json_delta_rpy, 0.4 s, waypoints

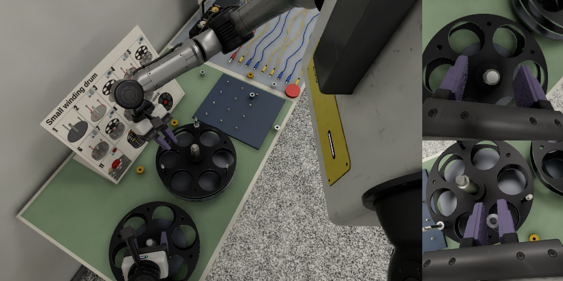R 374 -134 180, -53 41 -74, 61 79 0, 16. L 407 128 126, 12 -69 -71, -99 -17 0, 65. Base. Camera 243 225 880, 1 -46 -89, -100 -1 -1

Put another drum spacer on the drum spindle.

{"right": {"position": {"x": 25.6, "y": 52.5, "z": -1.0}, "rotation": {"roll": 0.0, "pitch": -0.3, "yaw": -0.2}, "grip": 0.00}, "left": {"position": {"x": -0.1, "y": 0.0, "z": 0.1}}}
